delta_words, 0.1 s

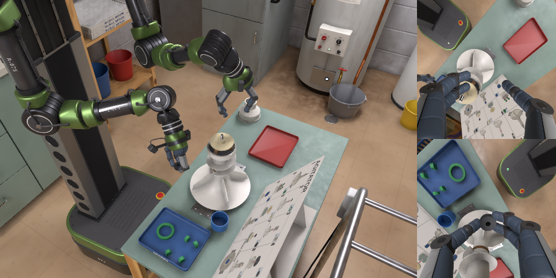R -97 801 670, 0 100 0, -52 0 85, 17, tips 0 -17 143, 12 17 146, -12 17 146. L 86 674 795, 0 100 0, 99 0 16, 55, tips 0 36 146, 12 -36 147, -12 -36 147. Base. Camera 1722, 0 71 70, 100 0 0

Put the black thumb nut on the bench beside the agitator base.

R left 10 down 82 near 3 cw 1 close 15t500527486i500476489m500476489 L left 34 down 2 near 63 tipaway 0 close 7t500494499i500505499m500505500 B500500500
